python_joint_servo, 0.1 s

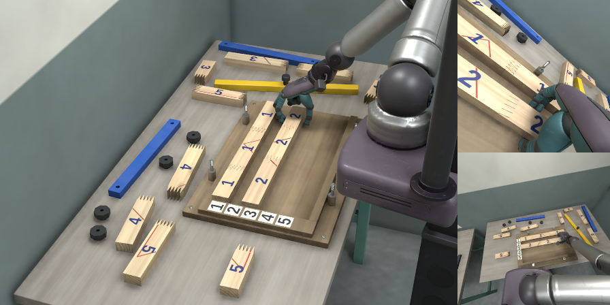R joints 86 64 45 112 -66 5 -10, 417 -244 33, -1 0 -100, 98 18 -1, 55, tips 15 11 124, 24 81 126, 6 81 126, -10 40 59, -22 40 53. Torso joints 787. Base. Camera -267 1314 1148, 40 -70 -59, -87 -49 -2
arm.servo_j([1.504, 1.124, 0.792, 1.959, -1.160, 0.087, -0.183])
arm.gripper.move(0.055)
arm.move_thumb(0.015, 0.011, 0.124)
arm.move_index(0.024, 0.081, 0.126)
arm.move_middle(0.006, 0.081, 0.126)
arm.move_ring(-0.010, 0.040, 0.059)
arm.move_little(-0.022, 0.040, 0.053)
torso.move(0.787)
base.move(0.000, 0.000, 0.000)

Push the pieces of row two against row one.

arm.servo_j([1.557, 1.109, 0.866, 1.977, -1.138, 0.149, -0.205])
arm.gripper.move(0.053)
arm.move_thumb(0.015, 0.012, 0.124)
arm.move_ring(-0.010, 0.040, 0.062)
arm.move_little(-0.021, 0.040, 0.056)
